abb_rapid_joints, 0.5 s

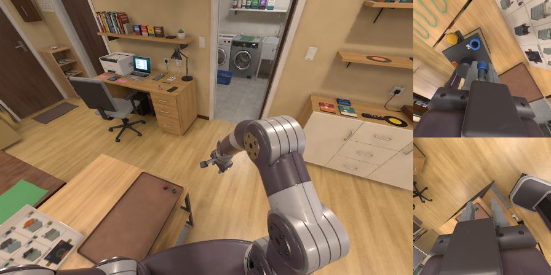R joints -8 7 38 101 0 16 70, 461 -129 1058, 31 4 -95, -84 -46 -29, 40. L joints 99 32 27 79 1 43 -1, -8 627 1014, 1 -1 -100, 99 15 1, 23. Torso joints 807. Base. Camera 22 -9 1687, 72 -10 -69, -14 -99 0
T_ROB_R: MoveAbsJ [-8.2,6.7,38.3,100.8,0.1,16.1,70.2], vmax, fine, tool0;
T_ROB_R: g_MoveTo 40.2;
T_ROB_L: MoveAbsJ [99.1,32.1,27.2,78.7,0.9,42.8,-1.3], vmax, fine, tool0;
T_ROB_L: g_MoveTo 23.4;
Set_torso [806.6];
Set_base [0.0,0.0,0.0];

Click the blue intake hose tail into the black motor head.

T_ROB_R: MoveAbsJ [-8.2,6.7,38.4,100.9,0.0,16.1,70.3], vmax, fine, tool0;
T_ROB_L: MoveAbsJ [101.6,39.0,24.4,71.4,0.1,45.6,2.0], vmax, fine, tool0;
T_ROB_L: g_MoveTo 0.4;
